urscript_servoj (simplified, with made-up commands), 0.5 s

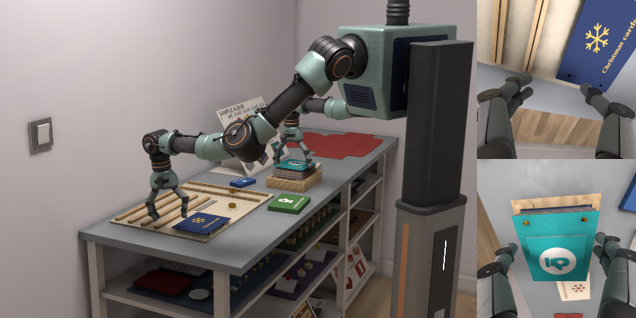R joints 45 -15 43 -13 -90 -15, 620 -100 95, -1 -5 -100, 90 44 -3, 121, tips 0 -71 145, 12 67 146, -12 67 147. L joints 20 39 61 40 -93 26, 457 536 66, -9 -9 -99, -71 -69 13, 74, tips 0 46 146, 12 -45 147, -12 -45 147. Torso joints 816. Base. Camera -1149 1405 741, 79 -56 -26, -58 -82 0
right: servoj([0.7820, -0.2612, 0.7512, -0.2312, -1.5626, -0.2613])
right: rq_move(9)
right: set_thumb([0.000, -0.071, 0.145])
right: set_index([0.012, 0.067, 0.146])
right: set_middle([-0.012, 0.067, 0.147])
left: servoj([0.3487, 0.6879, 1.0605, 0.6975, -1.6290, 0.4510])
left: rq_move(105)
left: set_thumb([0.000, 0.046, 0.146])
left: set_index([0.012, -0.045, 0.147])
left: set_middle([-0.012, -0.045, 0.147])
set_torso([0.816])
set_base([0.000, 0.000, 0.0000])

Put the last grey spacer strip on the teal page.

right: servoj([0.7528, -0.2389, 0.8825, -0.2222, -1.6605, -0.3038])
right: rq_move(0)
right: set_thumb([0.000, -0.081, 0.143])
right: set_index([0.012, 0.080, 0.143])
right: set_middle([-0.012, 0.080, 0.144])
left: servoj([0.3499, 0.6878, 1.0581, 0.6973, -1.6282, 0.4495])
set_base([0.000, 0.000, 0.0006])
